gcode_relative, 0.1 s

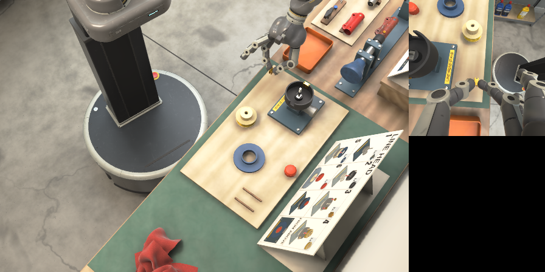R 469 346 86, 12 -47 -87, -94 -34 6, 4, tips 0 -16 175, 30 94 176, 0 11 178, -30 97 175. Camera 1171 -296 1477, -40 20 -89, 55 84 -5

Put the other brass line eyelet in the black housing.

G91 G1 X3.6 Y-4.7 Z5.2 A1.2 B0.6 C3.6 S0.0
